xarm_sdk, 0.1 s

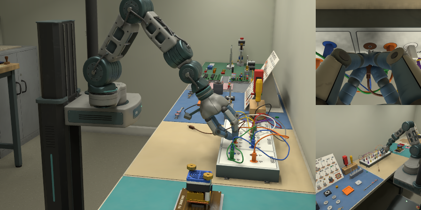R 559 -257 84, 56 -4 -83, 63 66 40, 7, tips 0 -7 156, 10 0 157, 0 18 155, -17 0 155. Base. Camera 492 -1611 525, -14 96 -24, 99 14 1
arm.set_servo_cartesian([559.0, -257.3, 84.1, 154.3, 23.6, 125.4])
arm.set_gripper_position(35)
arm.move_thumb(0.0, -7.5, 156.4)
arm.move_index(10.0, 0.0, 157.2)
arm.move_middle(0.0, 18.2, 154.9)
arm.move_ring(-17.2, 0.0, 155.2)
base.move(0.0, 0.0, 0.0)

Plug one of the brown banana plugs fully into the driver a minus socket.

arm.set_servo_cartesian([555.3, -256.5, 77.5, 149.6, 26.8, 123.9])
arm.set_gripper_position(0)
arm.move_thumb(0.0, 5.4, 148.7)
arm.move_index(-10.3, 0.0, 144.1)
arm.move_middle(0.0, 3.7, 146.7)
arm.move_ring(-1.9, 0.0, 147.0)
